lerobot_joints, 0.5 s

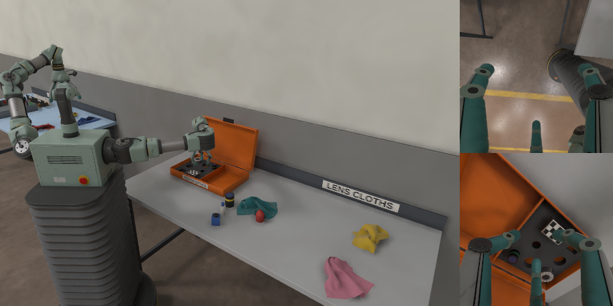R joints 104 79 -107 96 -120 103 101, 418 -521 129, 1 0 -100, 44 90 0, 61, tips 0 -39 147, 33 19 146, -34 19 146. L joints 141 29 -118 65 -104 140 -112, 493 251 495, 0 0 -100, 0 -100 0, 142, tips 0 82 147, 71 -41 147, -71 -41 147. Torso joints 368. Base. Camera -1206 -702 966, 90 1 -43, 1 -100 1
{"right_j1.pos": 103.5, "right_j2.pos": 78.9, "right_j3.pos": -107.3, "right_j4.pos": 96.2, "right_j5.pos": -120.5, "right_j6.pos": 102.9, "right_j7.pos": 101.0, "right_grip.pos": 43, "right_thumb_x.pos": 0.0, "right_thumb_y.pos": -38.6, "right_thumb_z.pos": 146.9, "right_index_x.pos": 33.2, "right_index_y.pos": 19.0, "right_index_z.pos": 146.2, "right_middle_x.pos": -33.9, "right_middle_y.pos": 19.4, "right_middle_z.pos": 146.5, "left_j1.pos": 141.4, "left_j2.pos": 28.9, "left_j3.pos": -117.5, "left_j4.pos": 65.4, "left_j5.pos": -104.4, "left_j6.pos": 140.2, "left_j7.pos": -111.7, "left_grip.pos": 100, "left_thumb_x.pos": 0.0, "left_thumb_y.pos": 82.0, "left_thumb_z.pos": 146.6, "left_index_x.pos": 71.1, "left_index_y.pos": -41.1, "left_index_z.pos": 146.5, "left_middle_x.pos": -71.1, "left_middle_y.pos": -41.0, "left_middle_z.pos": 146.5, "t1.pos": 368.3, "forward.pos": 0.0, "left.pos": 0.0, "turn_left.pos": 0.0}

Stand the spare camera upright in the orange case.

{"right_j1.pos": 108.6, "right_j2.pos": 102.4, "right_j3.pos": -104.9, "right_j4.pos": 113.4, "right_j5.pos": -131.3, "right_j6.pos": 115.9, "right_j7.pos": 81.6, "right_grip.pos": 43, "right_thumb_x.pos": 0.0, "right_thumb_y.pos": -38.9, "right_thumb_z.pos": 147.2, "right_index_x.pos": 33.6, "right_index_y.pos": 19.2, "right_index_z.pos": 146.2, "right_middle_x.pos": -34.0, "right_middle_y.pos": 19.3, "right_middle_z.pos": 146.6, "left_j1.pos": 141.3, "left_j2.pos": 28.9, "left_j3.pos": -117.5, "left_j4.pos": 65.3, "left_j5.pos": -104.5, "left_j6.pos": 140.1, "left_j7.pos": -111.8, "left_grip.pos": 100, "left_thumb_x.pos": 0.0, "left_thumb_y.pos": 82.0, "left_thumb_z.pos": 146.6, "left_index_x.pos": 71.1, "left_index_y.pos": -41.1, "left_index_z.pos": 146.5, "left_middle_x.pos": -71.1, "left_middle_y.pos": -41.0, "left_middle_z.pos": 146.5, "t1.pos": 368.4, "forward.pos": -0.2, "left.pos": -0.1, "turn_left.pos": 0.0}
